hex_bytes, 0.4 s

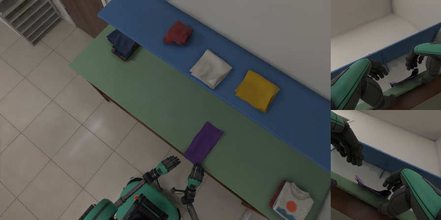R 179 1216 -12, 28 14 95, 4 -99 14, 40, tips 15 19 124, 21 74 125, 4 74 125, -12 75 122, -28 75 109. L 70 1222 8, 84 13 53, -11 99 -7, 52, tips 15 -13 124, 21 -80 125, 4 -80 125, -12 -81 122, -27 -82 109. Base. Camera 1219, 0 96 27, 100 0 0

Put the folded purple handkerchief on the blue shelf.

80485F7F0800800800B9C8028388008007B08008007AF80080079E8007FE7AD800800800800800800800768800800800800800800800800800800800800800800800800800800
